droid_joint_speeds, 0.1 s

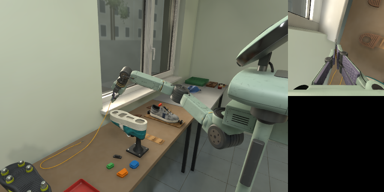R joints 31 101 -78 63 -103 79 102, 982 16 1008, 53 1 -85, -79 -36 -49, 2. Torso joints 621. Base. Camera 89 732 1439, 61 -72 -33, -76 -65 3

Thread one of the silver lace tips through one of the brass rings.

[0.00, 0.00, 0.00, 0.00, 0.00, 0.00, 0.00, 1.00, 0.000, 0.000, -0.017, 0.00]
